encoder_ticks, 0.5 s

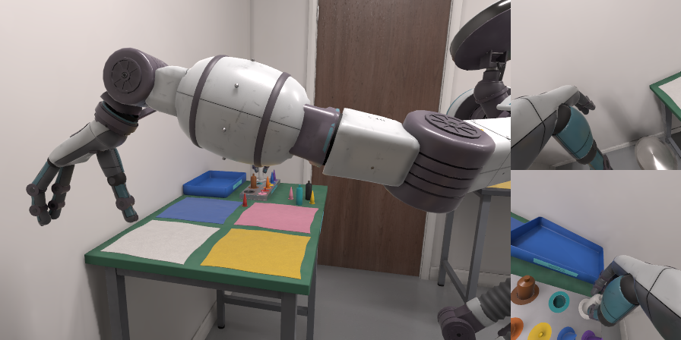R joints 93 52 -49 82 49 -73 36, 905 -456 77, 0 1 -100, 97 -25 0, 18, tips 22 39 153, 30 78 154, 6 76 155. L joints 118 51 -65 52 -113 70 -170, 954 610 216, 0 0 -100, -98 -20 0, 119, tips 21 13 152, 30 -130 154, 6 -130 154. Torso joints 373. Base. Camera 535 1078 413, 25 -95 -21, -97 -25 0
3104,2641,1490,2979,2604,1214,2458,18,22,39,153,30,78,154,6,76,155,3386,2627,1314,2644,766,2840,118,119,21,13,152,30,-130,154,6,-130,154,373,0,0,2048

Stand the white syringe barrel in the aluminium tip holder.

3093,2640,1490,2977,2599,1225,2459,3,22,45,152,30,75,154,6,73,154,3386,2627,1314,2644,766,2840,118,119,21,13,152,30,-130,154,6,-130,154,373,0,0,2048
